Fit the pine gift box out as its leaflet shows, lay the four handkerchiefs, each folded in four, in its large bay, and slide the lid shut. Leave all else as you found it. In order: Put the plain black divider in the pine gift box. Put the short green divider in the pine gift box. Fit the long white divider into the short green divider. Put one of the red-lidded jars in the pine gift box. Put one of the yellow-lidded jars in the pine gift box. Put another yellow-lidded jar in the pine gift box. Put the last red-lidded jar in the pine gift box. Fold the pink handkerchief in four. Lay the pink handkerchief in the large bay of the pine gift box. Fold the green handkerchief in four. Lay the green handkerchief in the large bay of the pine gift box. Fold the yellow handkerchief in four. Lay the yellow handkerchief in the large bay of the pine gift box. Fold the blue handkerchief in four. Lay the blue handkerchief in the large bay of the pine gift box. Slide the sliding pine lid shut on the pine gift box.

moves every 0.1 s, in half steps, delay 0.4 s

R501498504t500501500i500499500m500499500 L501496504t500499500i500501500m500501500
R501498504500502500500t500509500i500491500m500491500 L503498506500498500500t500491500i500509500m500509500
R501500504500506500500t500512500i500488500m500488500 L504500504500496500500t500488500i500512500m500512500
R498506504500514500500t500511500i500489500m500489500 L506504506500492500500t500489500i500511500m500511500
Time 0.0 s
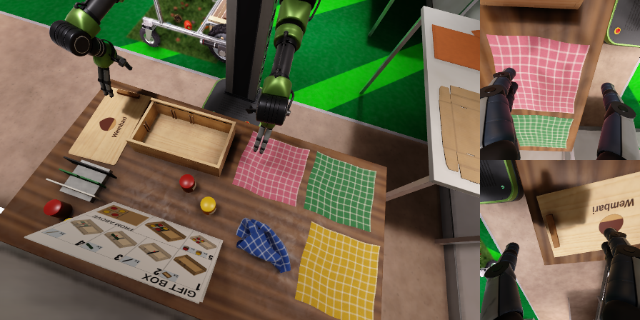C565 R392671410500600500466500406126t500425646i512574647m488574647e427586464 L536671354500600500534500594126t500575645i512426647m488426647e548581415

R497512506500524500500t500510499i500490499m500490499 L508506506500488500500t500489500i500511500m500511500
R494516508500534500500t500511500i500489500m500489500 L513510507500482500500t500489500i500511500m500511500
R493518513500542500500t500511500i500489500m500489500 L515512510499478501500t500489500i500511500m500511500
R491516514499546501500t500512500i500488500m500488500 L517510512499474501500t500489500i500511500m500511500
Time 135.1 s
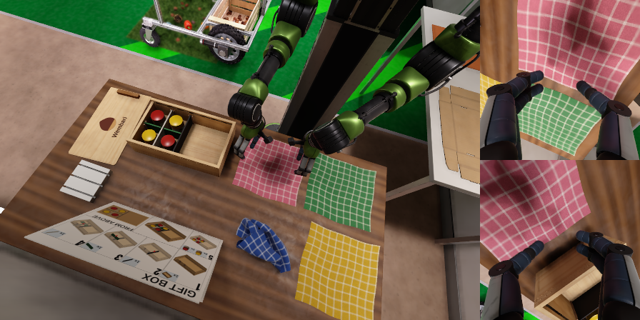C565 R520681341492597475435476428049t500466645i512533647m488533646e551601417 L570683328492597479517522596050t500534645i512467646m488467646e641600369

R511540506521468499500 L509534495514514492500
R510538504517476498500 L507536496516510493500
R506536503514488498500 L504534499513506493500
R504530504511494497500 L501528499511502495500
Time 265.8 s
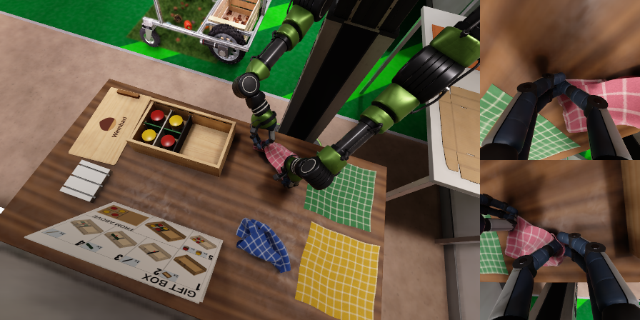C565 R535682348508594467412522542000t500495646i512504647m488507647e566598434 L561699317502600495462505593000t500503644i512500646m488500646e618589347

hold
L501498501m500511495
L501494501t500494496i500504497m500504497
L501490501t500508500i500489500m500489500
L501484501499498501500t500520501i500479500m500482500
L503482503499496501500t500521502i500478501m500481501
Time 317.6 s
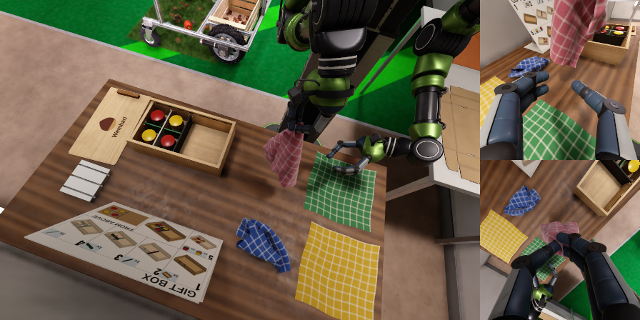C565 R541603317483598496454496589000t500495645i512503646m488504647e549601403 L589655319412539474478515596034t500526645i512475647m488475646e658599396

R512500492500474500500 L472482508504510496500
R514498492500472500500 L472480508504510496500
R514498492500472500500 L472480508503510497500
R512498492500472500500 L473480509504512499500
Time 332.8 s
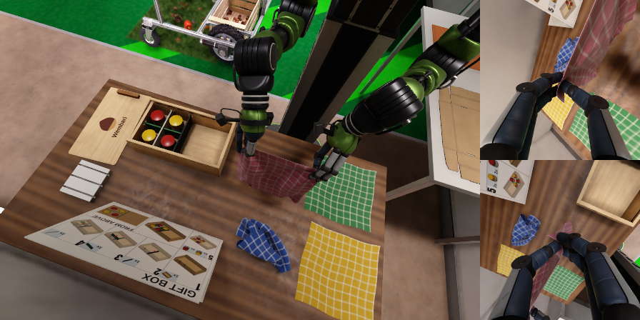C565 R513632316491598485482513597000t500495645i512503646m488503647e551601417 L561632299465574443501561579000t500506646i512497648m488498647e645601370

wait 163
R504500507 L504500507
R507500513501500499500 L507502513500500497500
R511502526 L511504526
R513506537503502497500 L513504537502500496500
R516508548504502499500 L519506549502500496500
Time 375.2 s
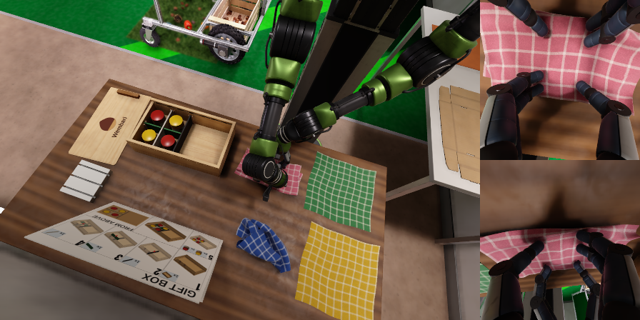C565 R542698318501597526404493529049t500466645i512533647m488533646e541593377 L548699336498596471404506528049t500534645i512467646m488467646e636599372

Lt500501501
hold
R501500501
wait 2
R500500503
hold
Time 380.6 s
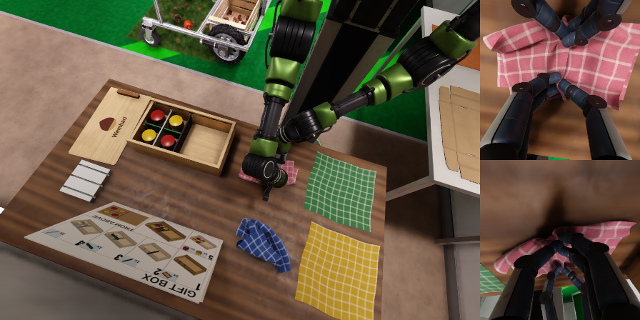C565 R542698318501597526404493529000t500496646i512508647m488502646e541593377 L548698336498596471404507528000t500505646i512493647m488491647e636599372

R501494499 L503496503
R501488499 L503490503
R501482499499500501500 L503484503
R501476499 L504476504
R501472499497500500500 L503472506501502499500
R503470497 L503470506
R502468496 L503470506
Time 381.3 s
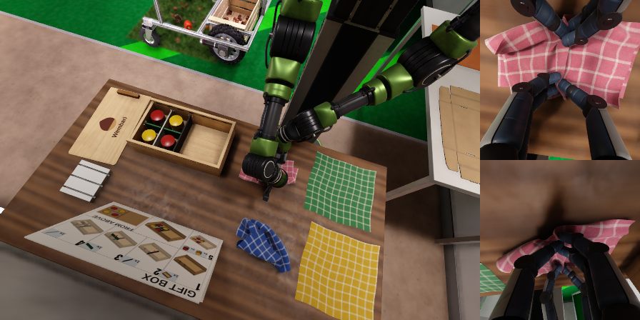C565 R542698318501597526404493529000t500496646i512507647m488502646e541593377 L548698336498596471404506528000t500505646i512493647m488492647e637600372

R502464496 L503466506
R500458497497502500500 L503460506501500501500
R499452496 L503454506
R500448497497502497500 L504450504503500503500
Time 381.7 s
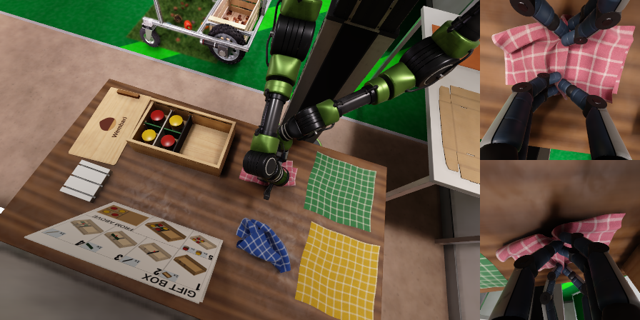C565 R542694318501597525404493529000t500496646i512507647m488502646e542595381 L548694336498596471404507529000t500505646i512493647m488492647e639600372

R500444497 L504446504
R500444497497500497500 L504446504503502503500
R499444496497500497500 L504444504
R499444496 L504446504500502503500
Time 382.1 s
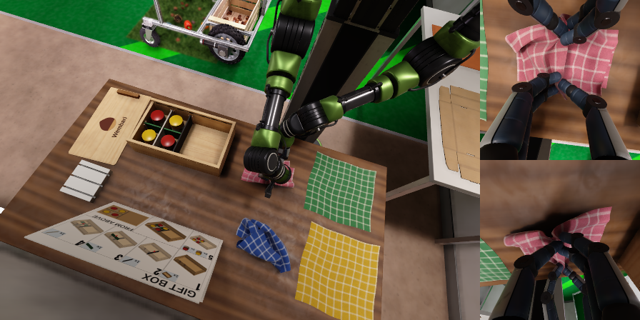C565 R542688318501597525405494530000t500496646i512507647m488503646e543596386 L548688337497596472405506529000t500505646i512493647m488492647e642600374

R500444497497500497500 L504446504500500503500
R500444497497502497500 L503446506501500504500
R500444497 L503446506
R500446497499502496500 L503446506503502503500
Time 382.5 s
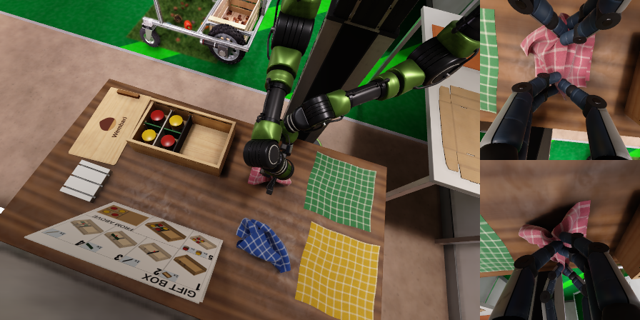C565 R542679318503597524405496530000t500496646i512508647m488503646e544598389 L548679337495596473405504530000t500505646i512493647m488492647e645601375

R500450497 L504450504
R500456497 L504456504
R500466497499500499500 L503466506501500501500
R500474497 L503476506
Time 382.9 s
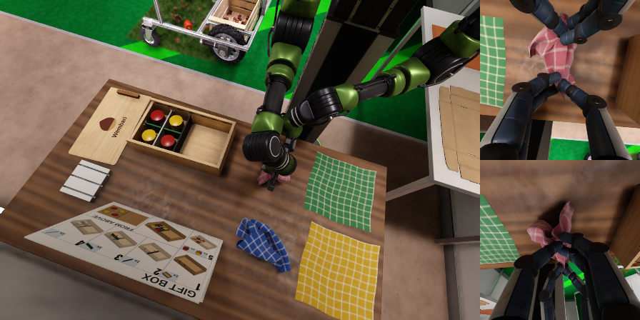C565 R542670318505597523405498531000t500496646i512508647m488503646e544598392 L548671337493596473405502530000t500505646i512493647m488492647e648601376

L503486506
hold
hold
hold
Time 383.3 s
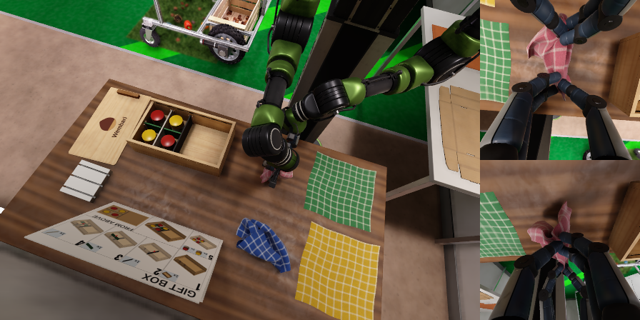C565 R542663318507597523405499531000t500496646i512508647m488503646e544599393 L548664337492596474405500531000t500505646i512493647m488492647e650601376

hold
hold
hold
hold
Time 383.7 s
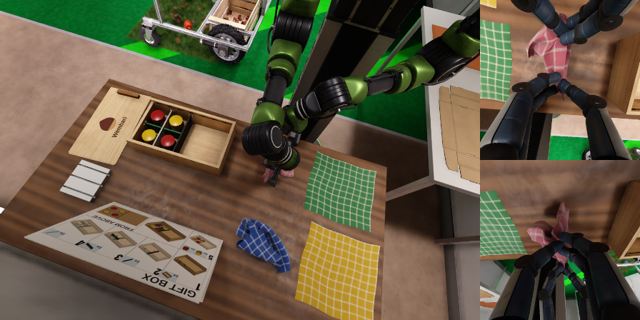C565 R542662318507597523405500531000t500496646i512508647m488503646e544599393 L548662337492596474405500531000t500505646i512493647m488492647e650601376

hold
hold
hold
hold
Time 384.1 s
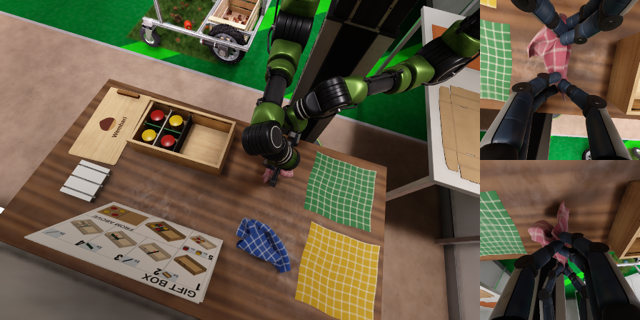C565 R542662318507597523405500531000t500496646i512508647m488503646e544599393 L548662337492596474405500531000t500505646i512493647m488492647e650601376

R500492497 L503494506
R500488497 L503488506
R500476497 L503478506
R500466497499498499500 L501468504499500501500
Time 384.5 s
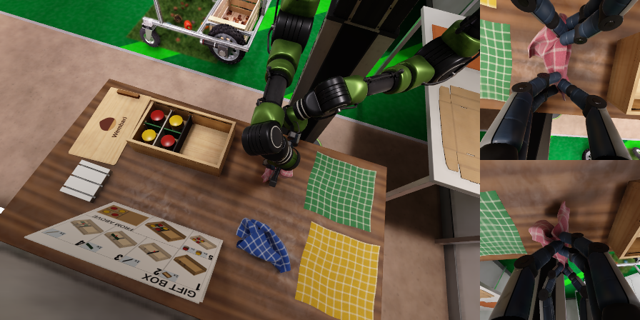C565 R542662318507597523405500531000t500496646i512508647m488503646e544599393 L548662337492596474405500531000t500505646i512493647m488492647e650601376

R500456497 L501456504
R500450497500498500500 L501450504
R500446497500498500500 L501446504500498500500
R500444497 L501444504497498500500
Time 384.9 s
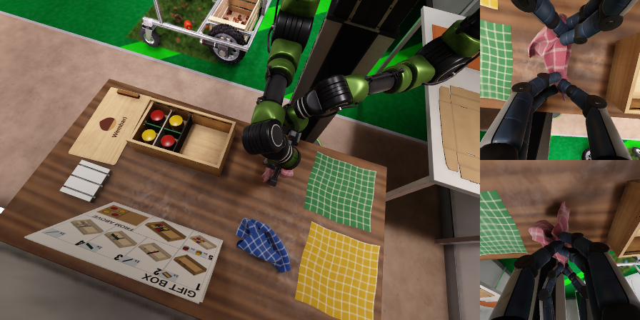C565 R542660318507597523405500531000t500496646i512508647m488503646e544599394 L548660337492596474405500531000t500505646i512493647m488492647e650601376

R500448497500498500500 L501448504
R500454497 L503454506
R501464499500498500500 L501464504
R501474499 L503474506
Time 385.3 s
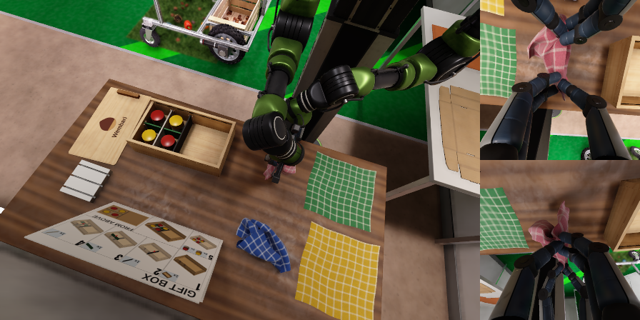C565 R542652318508597524405500530000t500496646i512508647m488503646e544599393 L548652336491596473405500530000t500505646i512493647m488492647e651601376

R501484499 L501484504
hold
hold
hold
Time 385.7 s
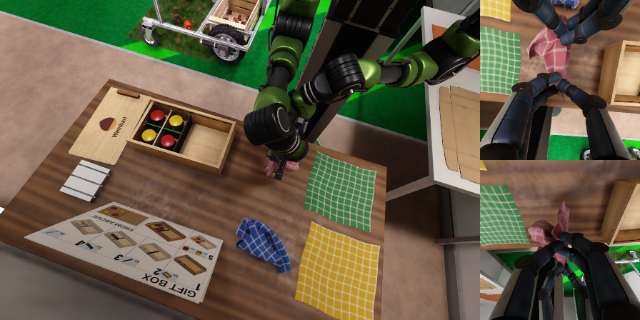C565 R542645318508597524404500529000t500496646i512508647m488503646e544598393 L548645336491596472405500530000t500505646i512493647m488492647e650601376

R501498501
R503498503 L501498501
L500498500
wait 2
Rt500515492i500488495m500492496 Lt500484492i500512494m500511495
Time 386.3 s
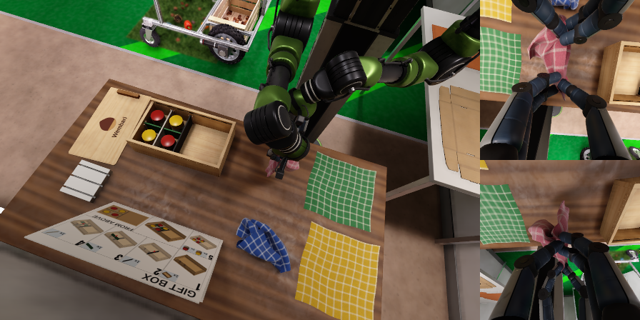C565 R542644318508597524404500529000t500496646i512508647m488503646e544598392 L548644336491596472404500530000t500505646i512493647m488492647e650601376

Rt500510495i500491497m500495498 Lt500489495i500508496m500508497
Rt500509496i500492497m500496498 Lt500490496i500507497m500507498
hold
Rm500496498 Lm500507497
hold
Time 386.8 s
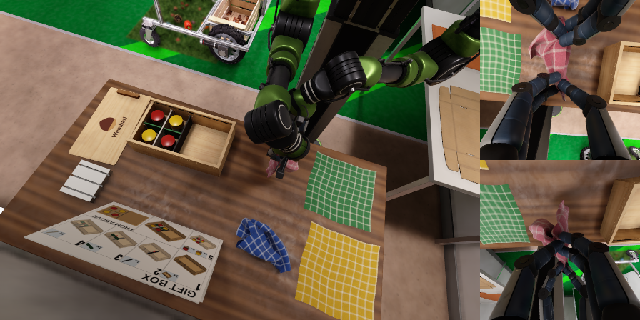C565 R542644318508597524404500529000t500496646i512508647m488503646e544598392 L548644336491596472405500530000t500505646i512493647m488492647e650601376

hold
hold
hold
hold
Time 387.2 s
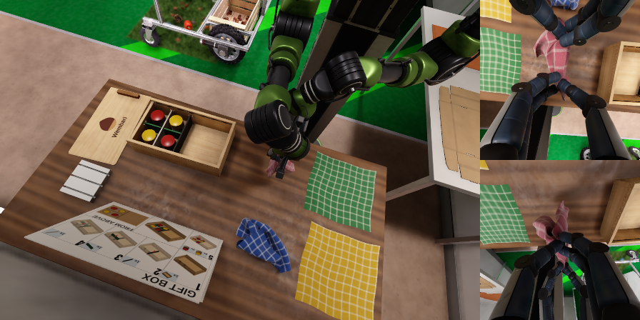C565 R542644318508597524404500529000t500496646i512508647m488503646e544598393 L548644336491596472405500530000t500505647i512493648m488491647e650601376

hold
hold
hold
B500495500
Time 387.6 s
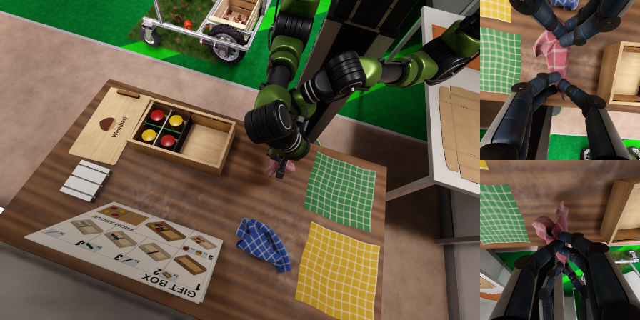C565 R542644318508597524404500529000t500496646i512508647m488503647e544598393 L548644336491596472405500530000t500505647i512493648m488491647e650601376

B500485500
B500473501
R491500505 B501463501
B501455501
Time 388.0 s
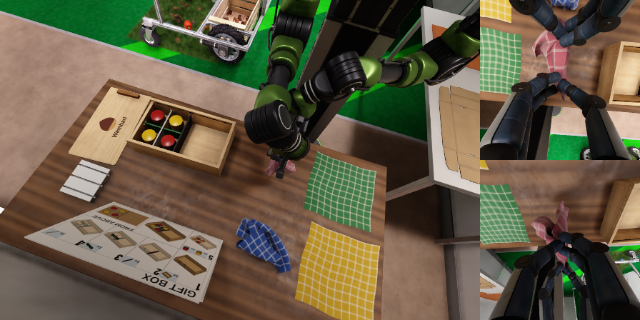C565 R542644318508597524404500529000t500496646i512508647m488503647e544598393 L548644336491596472405500530000t500505647i512493648m488491647e650601376

B501448501
B501443501
L504498502500498500500 B501440501
B501439501
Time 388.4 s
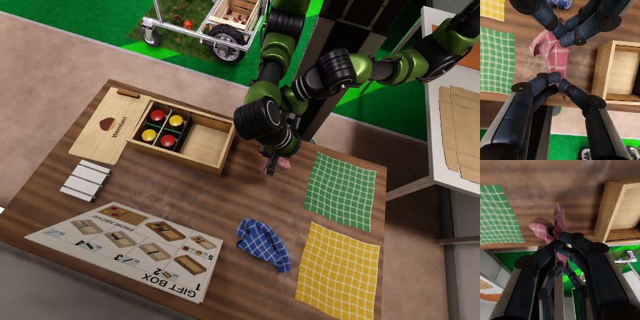C565 R534644321507597524404500529000t500496646i512508647m488503647e534598396 L539644339491596472404499529000t500505647i512493648m488491647e640601379

B501440501
B501443501
B500448501
B500455501
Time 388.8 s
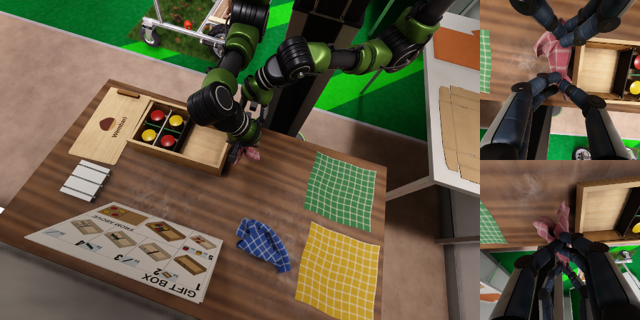C565 R510644329507597524404500528000t500496646i512508647m488503647e512598403 L516644347492596472404500529000t500505647i512493648m488491647e618601387

B501464501
B501474501
B500484500
hold
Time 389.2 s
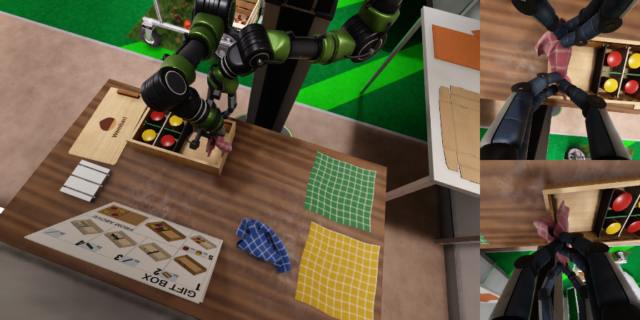C565 R487644336508597524404501528000t500496646i512508647m488503647e489598411 L492644355492596472404500528000t500505647i512493648m488491647e595601395

hold
hold
hold
hold
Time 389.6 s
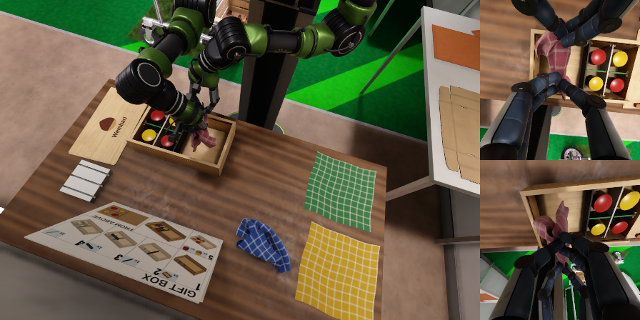C565 R475644340508597524404501528000t500496646i512508647m488503647e477598415 L481644358492596472404500528000t500505647i512493648m488491647e583601400

hold
hold
hold
hold
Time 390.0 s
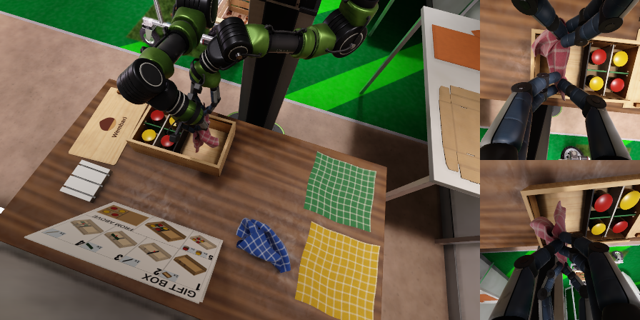C565 R477644340507597524404500528000t500496646i512508647m488503647e477598415 L482644358492596472404500528000t500505647i512493648m488491647e583601399

hold
hold
R501502501 L501502501
R500508503 L501508501
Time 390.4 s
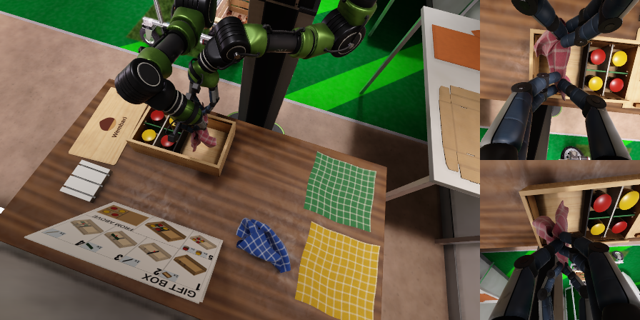C565 R476644340507597524404500528000t500496646i512508647m488503647e477598415 L481644358492596472404500528000t500505647i512493648m488491647e583601399

R501518501 L501518501
R501528501 L503528503
R503538500 L503538503
R503544500 L504544502
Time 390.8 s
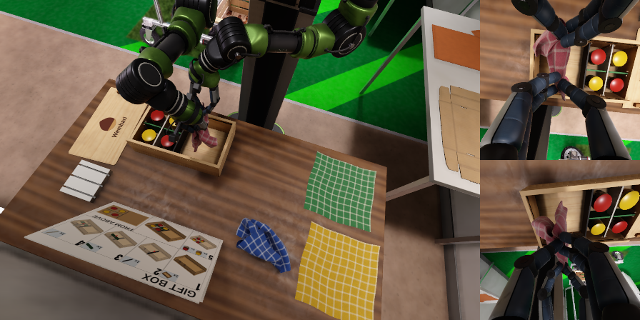C565 R476644340507597524404500528000t500496646i512508647m488503647e477598415 L481644358492596472404500528000t500505647i512493648m488491647e583601399

R504548502 L504548502
R501548501 L503550500
R501550501 L501550501t500489495i500508496m500508497
R503550503 L503550503t500490495
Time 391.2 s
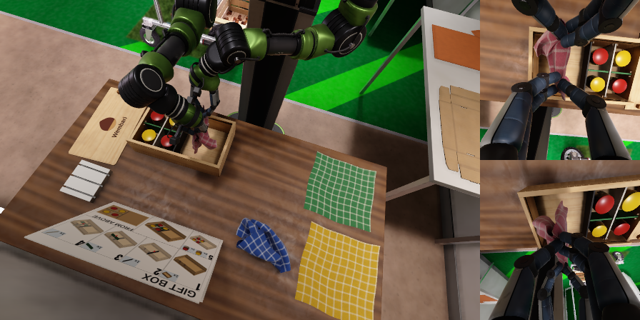C565 R476648340507597524404500528000t500496646i512508647m488503647e477598415 L481648358492596472404500528000t500505647i512493648m488491647e583601400

R507546502499502501500 L508544503
R514538503 L514538503499502501500i500508497
R521526502 L520528503
R525516503 L527516505
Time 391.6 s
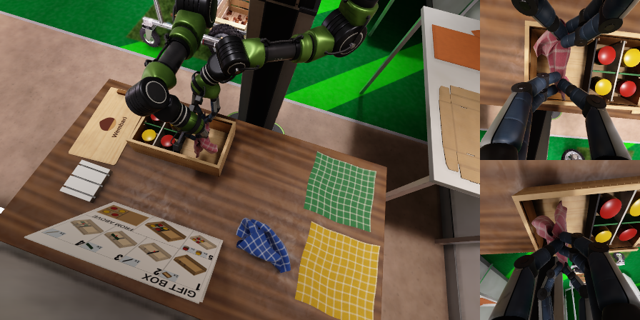C565 R476656340507597524404500528000t500496646i512508647m488503647e477598415 L482657358492596472404500528000t500505647i512493648m488491647e584601400

R528508504500500500500 L528508504
R530504505 L530504505
R530502505 L530502505
R530500505 L530500505
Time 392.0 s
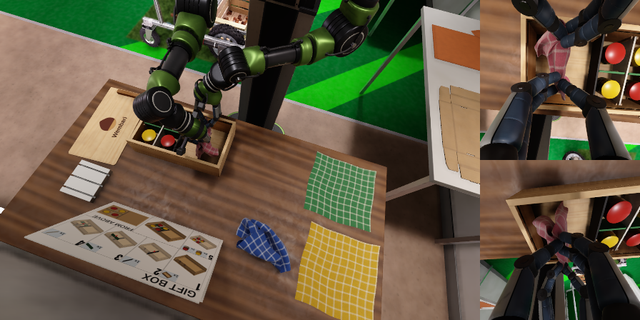C565 R478663340507597524404500529000t500496646i512508647m488503647e478599415 L483663358492596472404500529000t500504646i512492648m488491647e585601400

R530500505 L530502505
R530502505 L530502505
R527502505 L527502505
R523502503 L524502505
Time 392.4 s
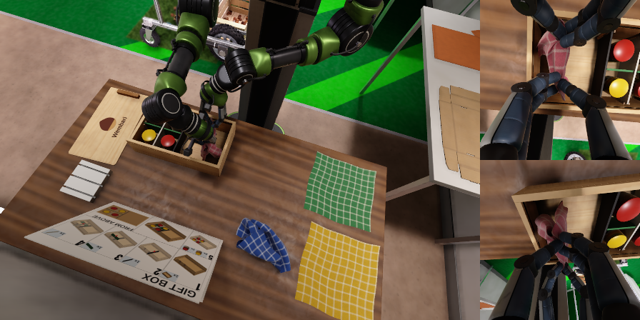C565 R482665341507597524404500529000t500496646i512508647m488503647e479599416 L488665359491596472404500529000t500504646i512492648m488491647e589601402

R517500503 L517500503
R513500502 L511500503
hold
hold
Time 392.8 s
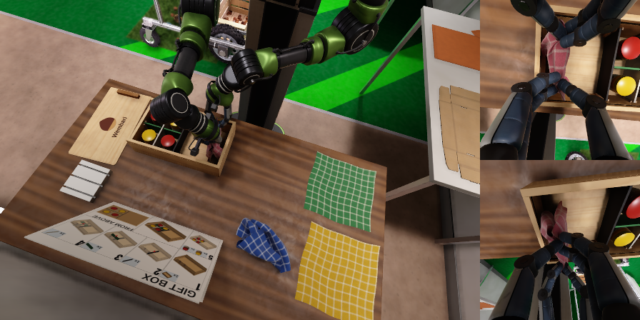C565 R487665341507597524404500529000t500496646i512508647m488503647e480599417 L492665359491595472404500529000t500504646i512492648m488491647e593601403

hold
L501498501
hold
hold
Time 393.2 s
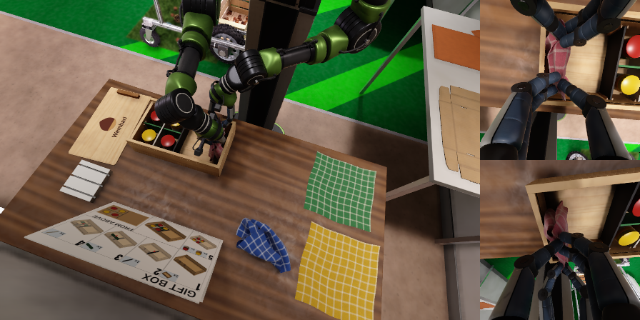C565 R489665341507597524404500529000t500496646i512508647m488503647e480599418 L495665360491596472404500529000t500504646i512492648m488491647e595601404

hold
R501500501 L503500503
R501502501 L503502503
R504506502 L504506502
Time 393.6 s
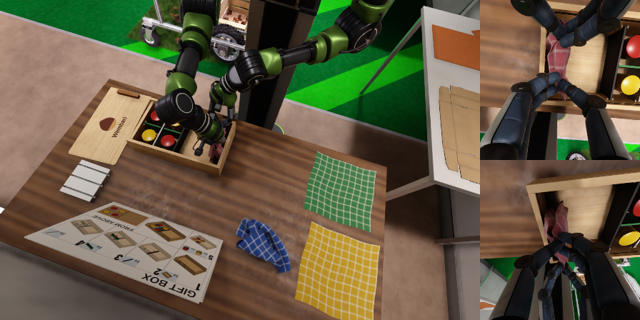C565 R489665341507597524404500529000t500496646i512508647m488503647e480599418 L495665360491596472404500529000t500504646i512492648m488491647e595601404

R506508500 L506510500
R506510500 L507512499
R506512500 L507512499
R507512502 L507512499
R507512502 L507512502
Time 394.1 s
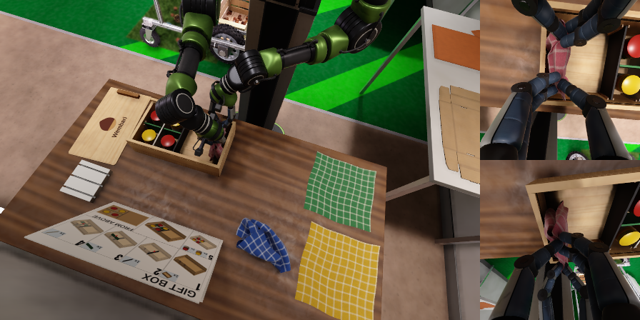C565 R490666341507597524404500529000t500496646i512508647m488503647e480599418 L495666360491596472404500529000t500504646i512492648m488491647e595601404

R508512500 L507512502501500499500
R507512499 L507514502
R506514500 L504514502
R501514501 L501514501
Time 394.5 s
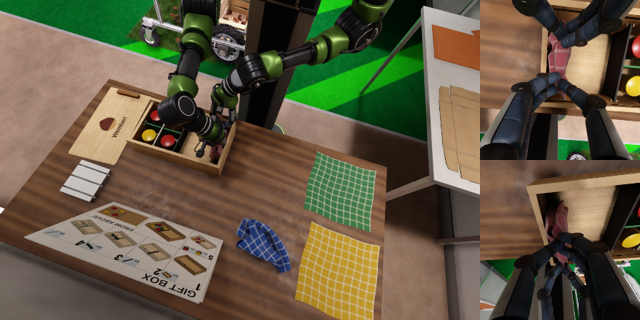C565 R490668341507597524404500529000t500496646i512508647m488503647e480599417 L496668359491596472404500529000t500504646i512492648m488491647e596601405

R500514500 L500512500
R497514500 L499512501
R496512501 L497512503
R494512503 L494512503
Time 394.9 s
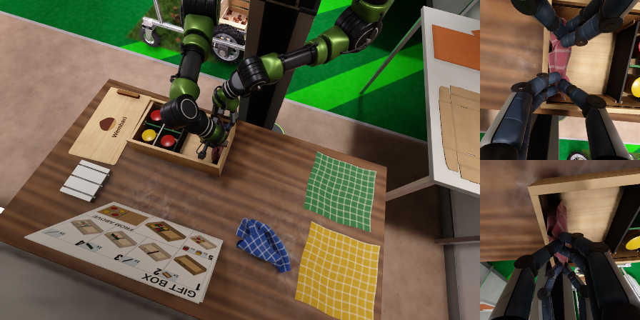C565 R491670341507597524404500529000t500496646i512508647m488503647e481599416 L497670359492596472404500529000t500504646i512492648m488491647e596601405

R494512503 L494512503
R491512503 L494512503
R491510503 L493512504
R491510503 L491512503
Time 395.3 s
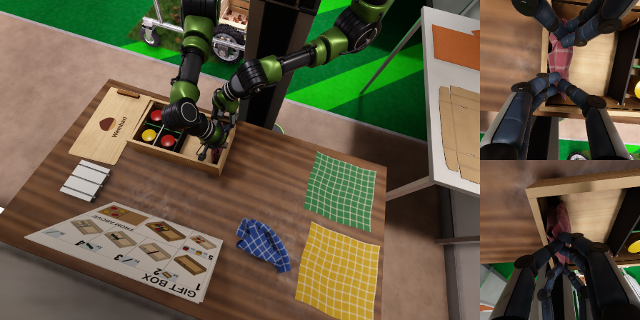C565 R491673341507597524404500529000t500496646i512508647m488503647e480599416 L497673359492596472404500529000t500504646i512492648m488491647e595601404

R491510503 L491510503
R491510503 L490508504
R491510503 L490508504
R490508504 L491510505
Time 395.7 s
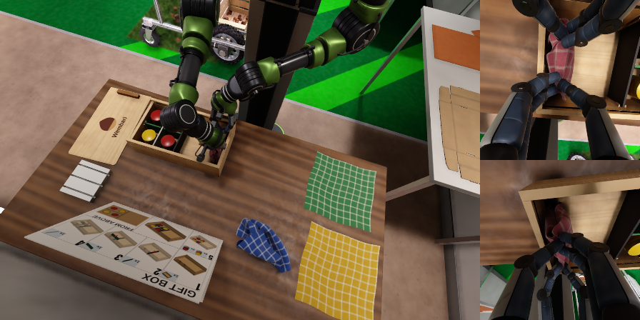C565 R490675341507597524404500529000t500496646i512508647m488503647e480599415 L496675359492596472404500529000t500504646i512492648m488491647e593601404

R490508504 L491510505
R490508504 L491510505
R490510504 L490508504
R490510504 L490508504
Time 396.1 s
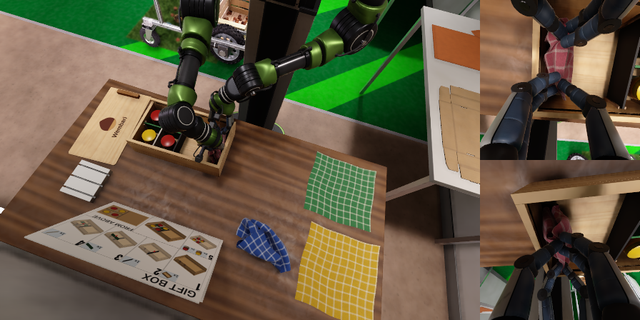C565 R488677341507597524404500529000t500496646i512508647m488503647e480599415 L494677359492596472404500529000t500504646i512492648m488491647e592601403

R490508504 L490508504
R490508504 L490508504
R490508504 L490508504
R490508504 L490508504
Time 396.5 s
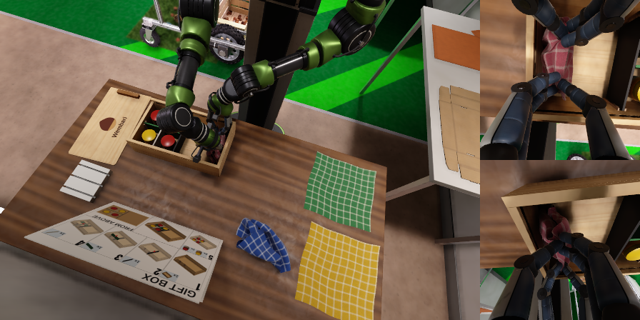C565 R486678342507597524404500529000t500496646i512508647m488503647e479598415 L492679360492596472404500529000t500504646i512492648m488491647e590601402

R490508504 L491508505
R490508504 L489508505
R490508504 L489508505
R490510504 L490510504
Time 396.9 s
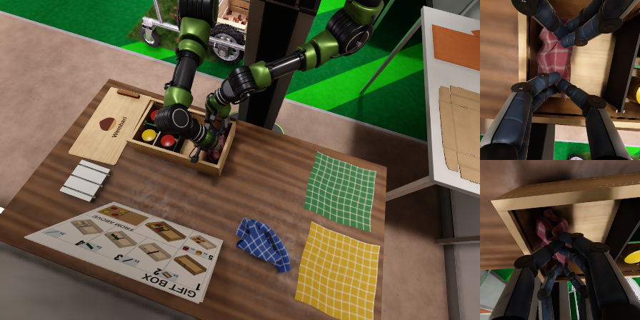C565 R485680342507597524404500529000t500496646i512508647m488503647e479598414 L490680360492596472404500529000t500504646i512492648m488491647e588601401

R490510504 L491510505
R490508504 L491508505
R490508504 L489508505
R490508504 L489506505
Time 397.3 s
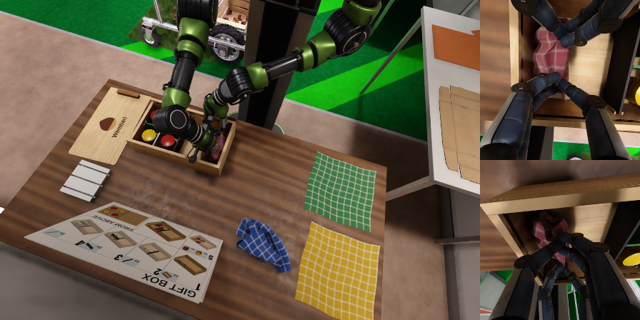C565 R483682342507597524404500529000t500496646i512508647m488503647e478598414 L488682361492596472404500529000t500504646i512492648m488491647e586601401

R490508504 L490506504
R490508504 L491508505
R489506503 L490508504
R487506504 L490508504
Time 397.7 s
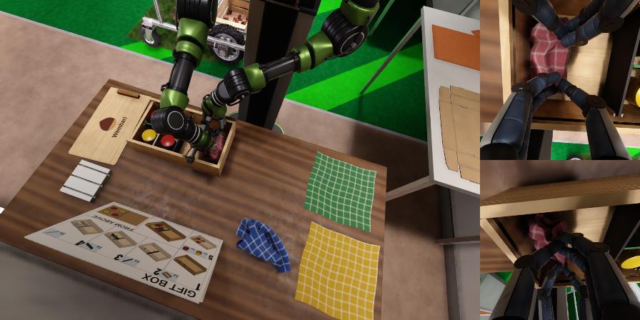C565 R481683343507597524404500529000t500496646i512508647m488503647e478598413 L487683361492596472404500529000t500504646i512492648m488491647e584601400

R487506504 L490508504
R489508505 L489506505
R490508504 L489506505
R490508504 L489508505
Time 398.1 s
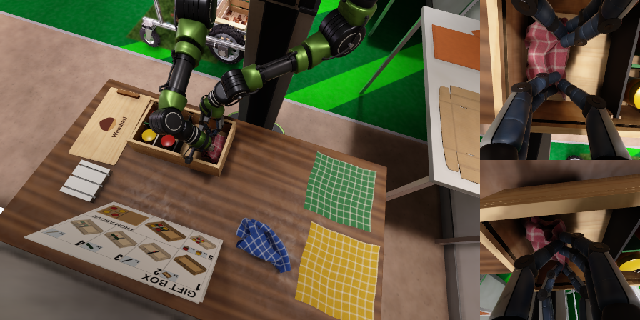C565 R479685343507597524404500529000t500496646i512508647m488503647e477598413 L485685362492596472404500529000t500504646i512492648m488491647e582601399

R490506504 L490508504
R490506504 L490506504
R490506504 L490506504
R490508504 L490506504
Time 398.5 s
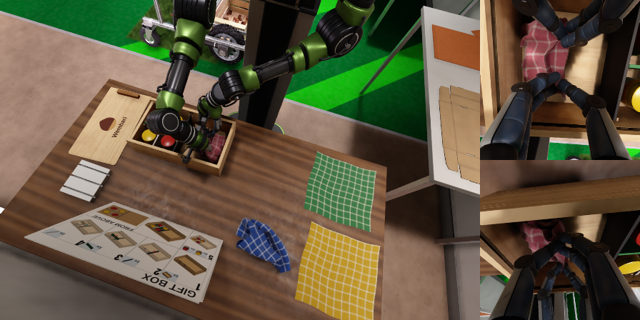C565 R477686344507597524404500529000t500496646i512508647m488503646e476598412 L483686362492596472404500529000t500504646i512492648m488491647e580601399

R489508505 L490508504
R489508505 L489508505
R487506504 L489506505
R489506503 L489506505
